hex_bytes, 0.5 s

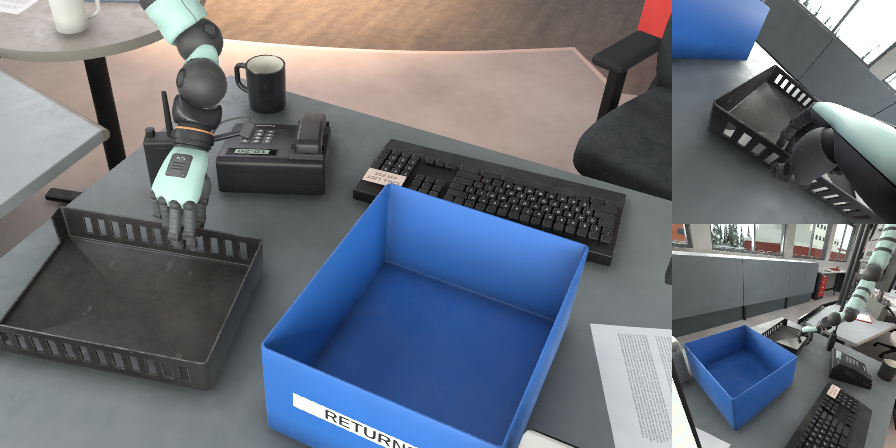R -221 816 925, -2 99 -10, -23 -11 -97, 22, tips 15 29 125, 22 67 125, 5 66 125, -11 40 66, -27 38 60. Base. Camera 866, 0 65 76, 100 0 0

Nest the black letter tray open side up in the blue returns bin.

8047EF899800800800EBA8018548007FA7B88008007B4801800800800800800800800800800
